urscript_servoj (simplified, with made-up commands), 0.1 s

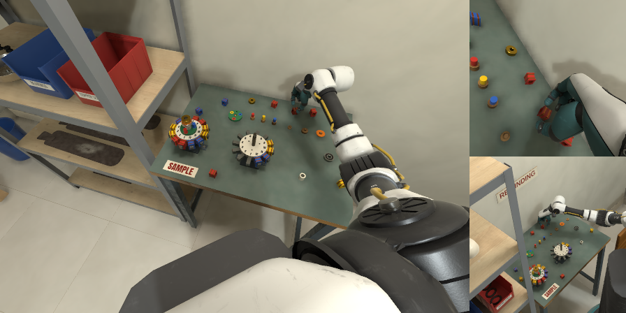R joints 25 40 73 43 -63 -2, 535 -522 862, 1 8 -100, 99 -15 0, 18, tips 15 24 125, 15 70 125, 6 44 74, -10 40 66, -22 39 59. Torso joints 366. Base. Head -25 55. Camera 69 -36 1454, 49 -23 -84, -42 -91 1
servoj([0.4297, 0.7050, 1.2678, 0.7527, -1.0921, -0.0343])
rq_move(207)
set_thumb([0.015, 0.024, 0.125])
set_index([0.015, 0.070, 0.125])
set_middle([0.006, 0.044, 0.074])
set_ring([-0.010, 0.040, 0.066])
set_little([-0.022, 0.039, 0.059])
set_torso([0.366])
set_base([0.000, 0.000, 0.0000])
set_head([-0.4314, 0.9652])

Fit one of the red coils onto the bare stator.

servoj([0.5044, 0.6952, 1.1322, 0.7583, -1.0480, 0.0141])
rq_move(206)
set_ring([-0.011, 0.041, 0.066])
set_little([-0.021, 0.039, 0.059])
set_base([0.000, 0.000, 0.0002])
set_head([-0.4299, 0.9652])
